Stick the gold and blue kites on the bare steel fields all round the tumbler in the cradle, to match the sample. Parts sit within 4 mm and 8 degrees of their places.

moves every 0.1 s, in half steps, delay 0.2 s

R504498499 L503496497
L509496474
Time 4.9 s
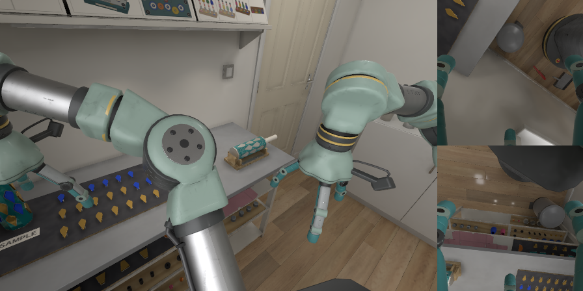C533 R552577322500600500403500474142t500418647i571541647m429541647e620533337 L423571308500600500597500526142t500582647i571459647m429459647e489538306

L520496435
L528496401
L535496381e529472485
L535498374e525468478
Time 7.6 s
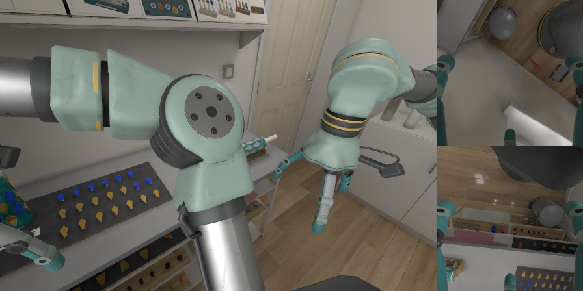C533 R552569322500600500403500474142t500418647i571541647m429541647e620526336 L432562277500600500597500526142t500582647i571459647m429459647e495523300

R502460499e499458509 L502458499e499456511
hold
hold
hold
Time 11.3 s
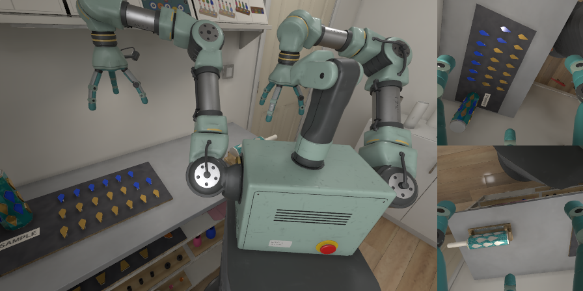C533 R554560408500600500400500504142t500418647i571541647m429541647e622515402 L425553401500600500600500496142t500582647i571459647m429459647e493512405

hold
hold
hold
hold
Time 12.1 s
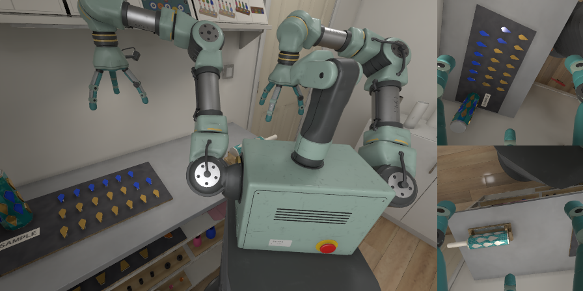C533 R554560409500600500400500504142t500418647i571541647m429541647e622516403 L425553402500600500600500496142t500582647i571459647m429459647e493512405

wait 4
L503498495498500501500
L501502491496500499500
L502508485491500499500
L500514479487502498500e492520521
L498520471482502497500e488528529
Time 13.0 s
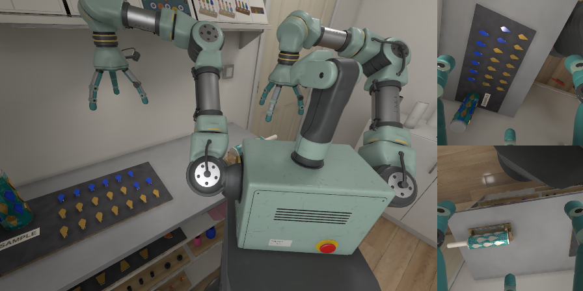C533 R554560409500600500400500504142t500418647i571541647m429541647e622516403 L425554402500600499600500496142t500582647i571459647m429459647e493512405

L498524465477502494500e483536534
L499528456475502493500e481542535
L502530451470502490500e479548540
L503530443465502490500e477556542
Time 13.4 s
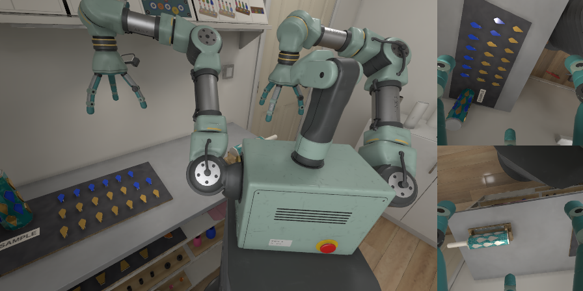C533 R554560409500600500400500504142t500418647i571541647m429541647e622515403 L424557397502600490600498495142t500582647i571459647m429459647e491515408

L506528438462502486500e474562546
L509526433460502485500e473570548
L513522427457500482500e468578547
L520516423454498480500e467588548
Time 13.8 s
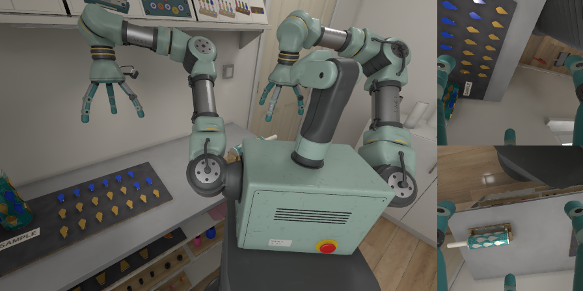C533 R554560409500600500400500504142t500418647i571541647m429541647e622516403 L425562389507596473599491495142t500582647i571459647m429459647e487523414

L527508423451496477500e464596547
L533500423450494473500e461604543
L540492427449492470500e460610539
L548484431448488468500e458618534
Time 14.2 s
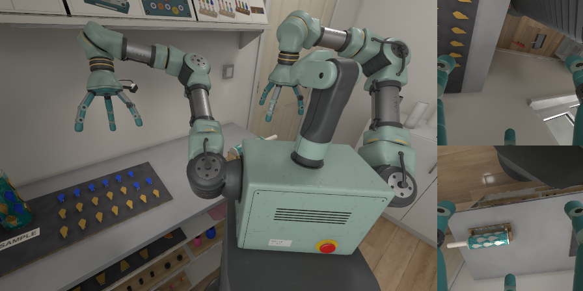C533 R554560409500600500400500504142t500418647i571541647m429541647e622516403 L427565376517585450598479499142t500582647i571459647m429459647e482536422

L555478439450484465500e456626528
L562472450451480463500e451630519
L566468461455476462500e451634511
L570468475456470459500e446640500
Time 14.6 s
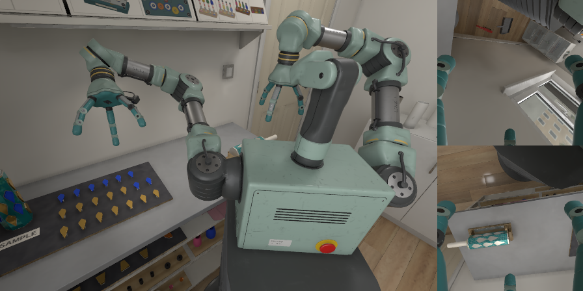C533 R554560409500600500400500504142t500418647i571541647m429541647e622516403 L435563365534563430593464512142t500582647i571459647m429459647e474554428

L571468487460466458500e437640486
L569470500464460457500e436642474
L567474513471454459500e431638460
L564480524476448461500e430632448
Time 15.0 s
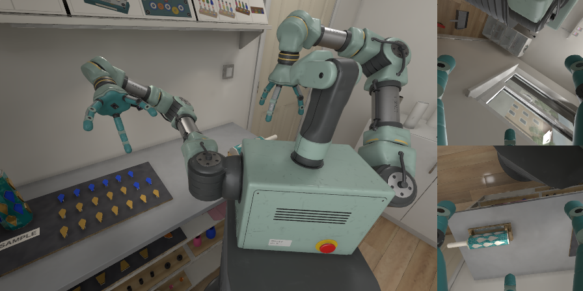C533 R554560409500600500400500504142t500418647i571541647m429541647e622515403 L446558360556535425579450536142t500582647i571459647m429459647e465576428

L561488534481442464500e425628433
L556494546487438471500e424622421
L550502554491434478500e421612407
L545510564496432489500e423600398
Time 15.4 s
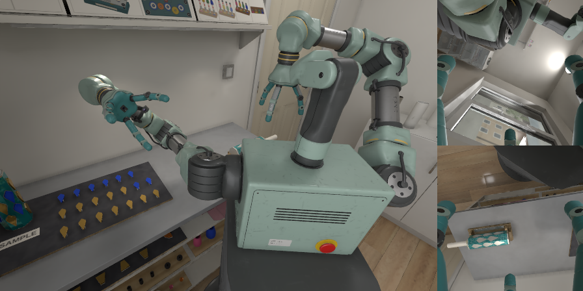C533 R554560409500600500400500504142t500418647i571541647m429541647e622516403 L457554364579509440554443562142t500582647i571459647m429459647e454598421

L538520570499432496500e425586391
L533530574502434508500e427572384
L525542576505436517500e427558378
L518552574506440527500e429544375
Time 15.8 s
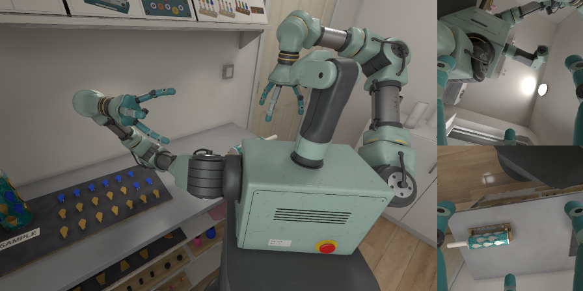C533 R554560409500600500400500504142t500418647i571541647m429541647e622516403 L465555375596498472521441578142t500582647i571459647m429459647e442615405

L511562572509446537500e433528376
L504570568510452545500e436514379
L498576561509460551500e439500383
L489582553509466556500e445490387
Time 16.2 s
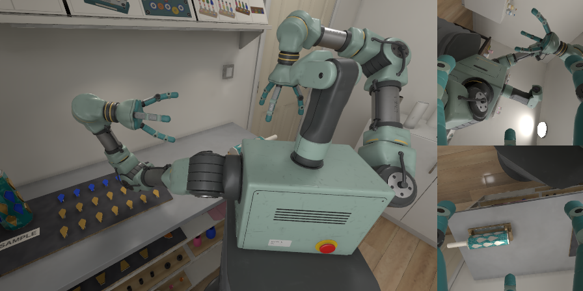C533 R554560409500600500400500504142t500418647i571541647m429541647e622516403 L468563389599510506501440580142t500582647i571459647m429459647e431623386

L482584545510474560500e449478394
L478586538509482564500e452464404
L473586529506492567500e455456413
L472584523504498568500e460448422
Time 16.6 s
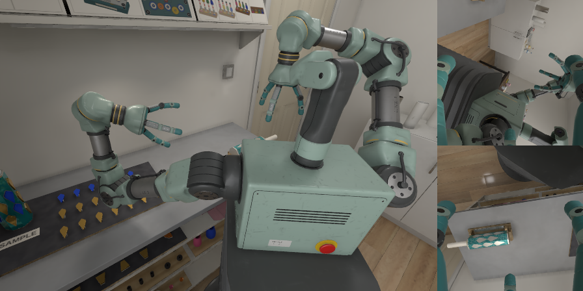C533 R554560409500600500400500504142t500418647i571541647m429541647e623516403 L466577399589537527503437577142t500582647i571459647m429459647e422623368

L467580516501506566500e463442434
L465574509501512565500e468440443
L463570503498516563500e473442454
L465564500498520561500
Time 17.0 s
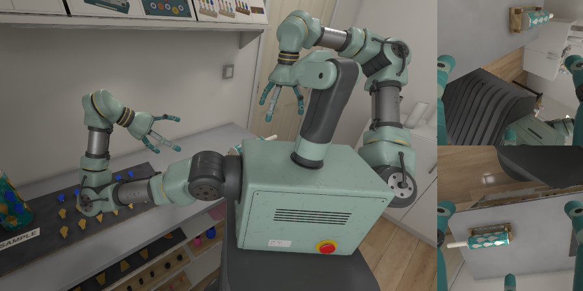C533 R554560409500600500400500504142t500418647i571541647m429541647e623516403 L461592404569566530524440576142t500582647i571459647m429459647e415615354

L466558498495524558500
L467554493494528554500
L469548493492530549500
L470542492491530545500
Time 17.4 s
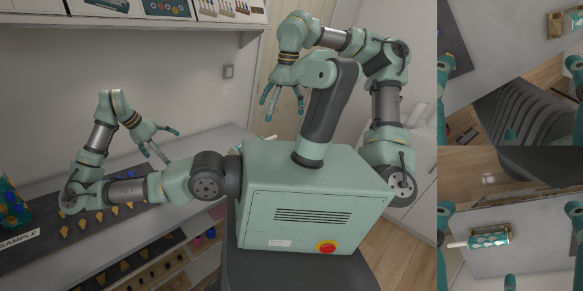C533 R554560409500600500400500504142t500418647i571541647m429541647e623516403 L454604404545586523550454573142t500582647i571459647m429459647e411606347

L472536492491530540500
L474532491490528536500
L477528492491528532500
L481524491492526528500
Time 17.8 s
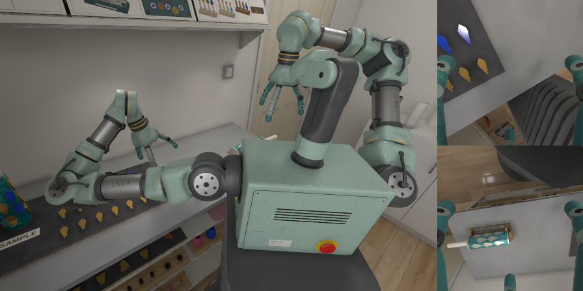C533 R554560409500600500400500504142t500418647i571541647m429541647e623516403 L448613403525596512572473564142t500582647i571459647m429459647e409597345

L483518493491524524500
L486514494492520521500
L488512495493518517500
L492508494496514514500
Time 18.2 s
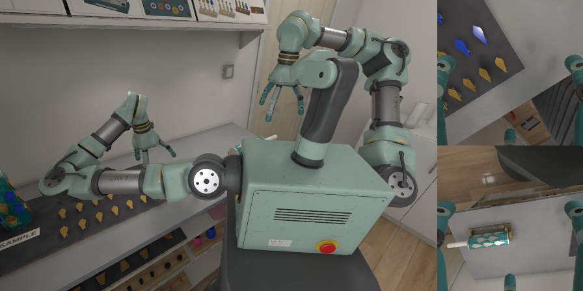C533 R554560409500600500400500504142t500418647i571541647m429541647e623516403 L444617402510599505584489554142t500582647i571459647m429459647e408591345

L494506495497510509500
L496502495498506507500
hold
hold
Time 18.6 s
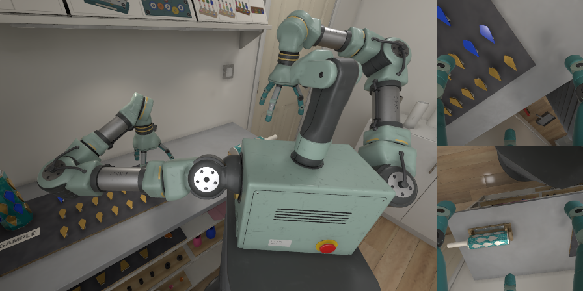C533 R554560409500600500400500504142t500418647i571541647m429541647e623516403 L442619401501600501589498546142t500582647i571459647m429459647e407588346

hold
R513508515502494499500t500503500i497498500m503499500 L503518497t500497500i497502500m503502500
R526520536504484499500t500504501i495497502m505497502 L503542497500496500500t500488500i490506500m510506500
R540536563505468496500t500515504i481489505m519489505 L505580496500492500500t500488500i490506500m510506500e505550484
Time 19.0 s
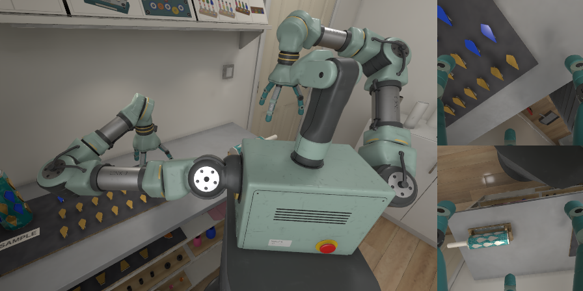C533 R554560409500600500400500504142t500418647i571541647m429541647e623516403 L441620401500600500589500545142t500582647i571459647m429459647e407587346

R552548580509454495500t500503501i496498501m504498501 L506606498500488500500t500490500i491505500m509505500
R558556593511444495500t500513502i483490503m517490503 L506616498500486500500t500494500i491505500m509505500
R561558596513438494500t500495497i508505496m492504496 L505608496500486500500t500495500i490505500m510505500
R561558598513436494500t500503500i496498500m504497500 L505574494502490499500t500495500i490505500m510505500
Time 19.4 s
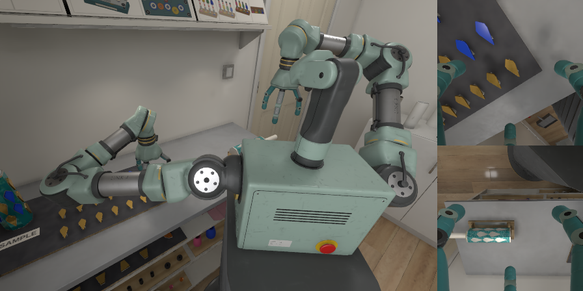C533 R560566419502600503401502486124t500428649i559534650m441535650e626519405 L442633401500600499587500549121t500568647i559466647m441466647e408593344

R563558598515434493500t500492497i511507496m489506496 Lt500494500i490506500m509506500
R564560600515434493500 L503512497t500493500i490506500m509506500
R564560600515434493500 Lt500492500i490506500m510506500
R564562600514436492500 Lt500492499i490506496m510506497
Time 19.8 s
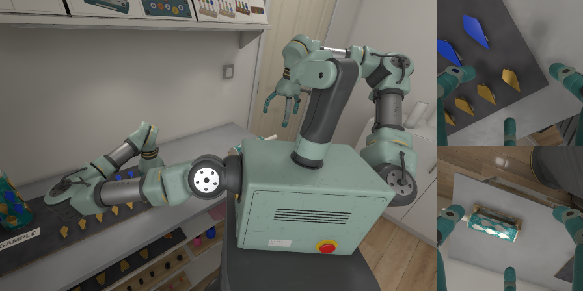C533 R569576436502599511413507452127t500427648i561536648m439535648e634525407 L442645401500600500584500554098t500561647i547472647m452473647e410601341

R564562600512436492500t500499500 Lt500491500i490506492m510506493
R563562598513436494500i501500500m499501500 Lt500491500i489506488m510506489
R563562598513434494500 Lt500490498i490506490m511506489
R563562598515434493500 Lt500488492i496502494m504502494
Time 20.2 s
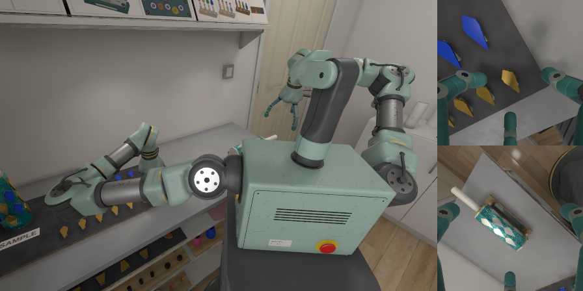C533 R579586453501598518436514425137t500423646i566539647m434538647e640532410 L442645401500600500584500554071t500551647i534480641m465480642e410602340

R564562600515434493500 Lt500488489i497502497m503502496
R563562598515436493500 Lt500488489m502501499
R563564598515436493500 Lt500491497i497502498m503502498
R563566598515434493500 Lt500493500i488507494m512507494
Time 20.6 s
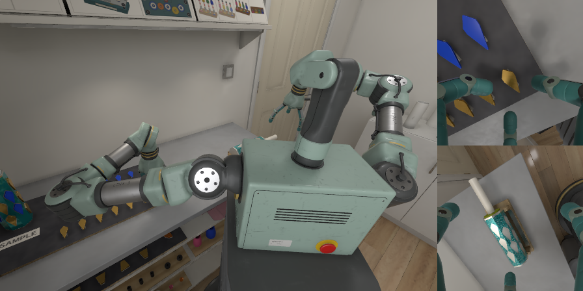C533 R589597470496597524468522408138t500423647i567539647m433539647e646541412 L442645401500600500584500554049t500536638i527484633m473484633e410602340

R563566598515434493500 Lt500503501i500501500m500500499
R563566598515434493500 Lt500501497i503499502
R563568596515436493500 Lm495497503
R562570594515436493500 Li503498501
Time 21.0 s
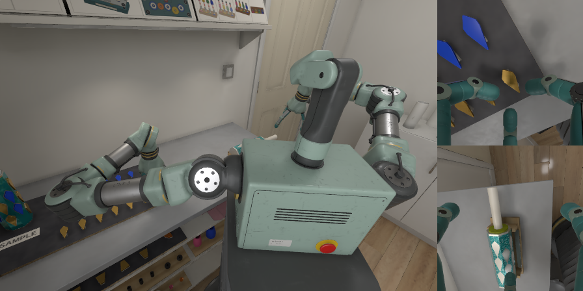C533 R598608486489595528504529404138t500423647i567539647m433539647e649551415 L442645401500600500584500554037t500531636i521488631m478488630e410602340

R559572591515436493500 Lt500499499
R554576582515438493500
R544574570513444494500
R530554545509460495500
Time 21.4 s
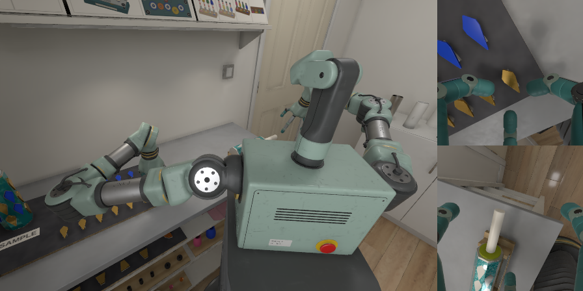C533 R607619502482594530538535414138t500423647i567539647m433539647e647562419 L442645401500600500584500554043t500530633i526486633m475486633e410602340

R515528523
hold
R504498499
hold
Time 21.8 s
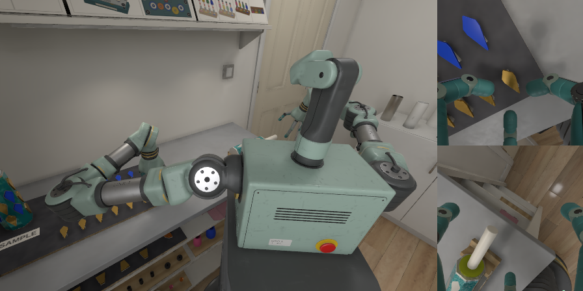C533 R611628510478593529556537426138t500423647i567539647m433539647e640571423 L442645401500600500584500554043t500530633i526485633m475486633e410602340

hold
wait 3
R502496493 L499496498
hold
R504496493
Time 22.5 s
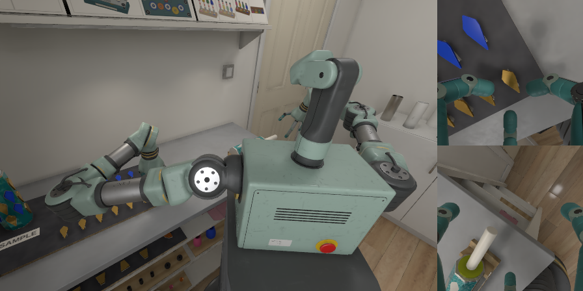C533 R612628510478593530556537426138t500423647i567539647m433539647e640571423 L442645401500600500584500554043t500530633i526485633m475486633e410602340

hold
hold
L501498498
hold
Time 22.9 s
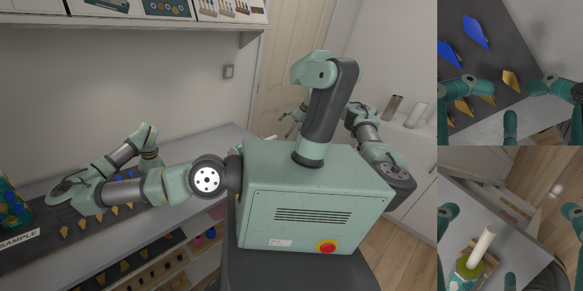C533 R612628510478593530556537426138t500423647i567539647m433539647e641571423 L442645401500600500584500554043t500530633i526485633m475486633e410602340

L501510496
L498536494
L498556492
L498560492
L500550494
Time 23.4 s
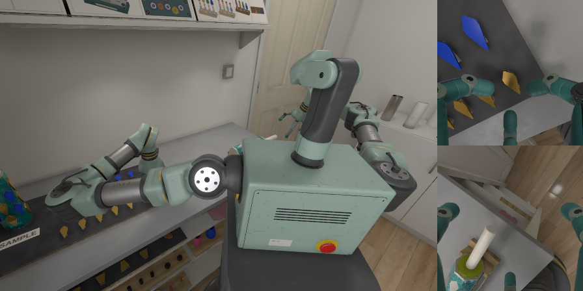C533 R612628510478593530556537426138t500423647i567539647m433539647e641571423 L442647401500600500584500554043t500530633i526485633m475486633e410603340

L501536496
L503526497
L501518498
L501514498
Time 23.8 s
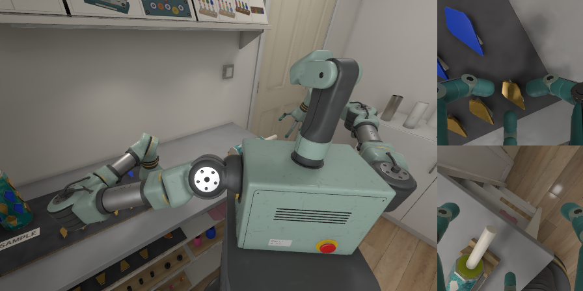C533 R612628510478593530556537426138t500423647i567539647m433539647e641571423 L441656400500600500584500554043t500530633i526485633m475486633e411607337

L501510498e497492505
L501506498
hold
Lm499500501
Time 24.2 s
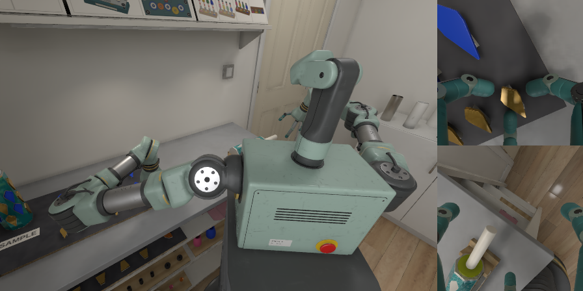C533 R612628510478593530556537426138t500423647i567539647m433539647e641571423 L441659401500600500584500554043t500529632i526485632m475486632e412608337

hold
hold
L499492498i500500501
L500480500
L500478500
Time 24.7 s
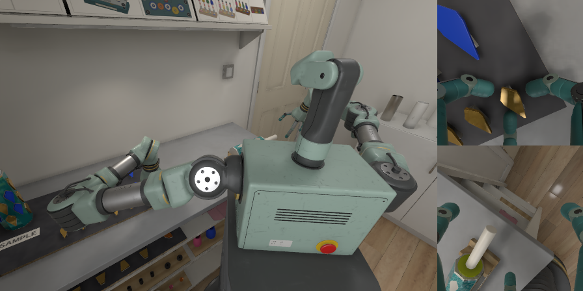C533 R612628510478593530556537426138t500423647i567539647m433539647e641571423 L442659401500600500584500554043t500529632i526485632m475485632e411607337

hold
hold
hold
hold
